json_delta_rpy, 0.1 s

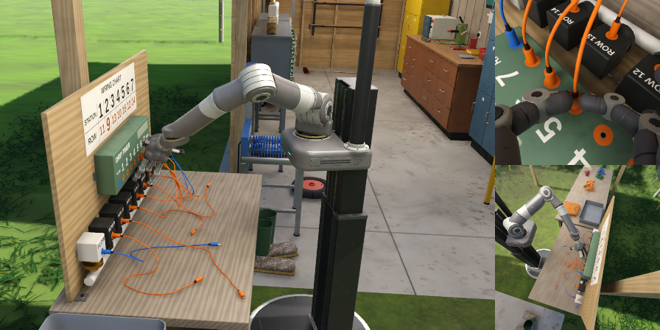R 697 -144 270, 43 -69 -58, 14 69 -71, 6, tips 0 -17 159, 30 95 176, 0 12 161, -30 95 176. Base. Camera 589 1739 1005, -15 -91 -38, -99 15 3

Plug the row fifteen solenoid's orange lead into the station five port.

{"arm": {"position": {"x": 2.0, "y": -0.5, "z": 0.1}, "grip": 0.00}}
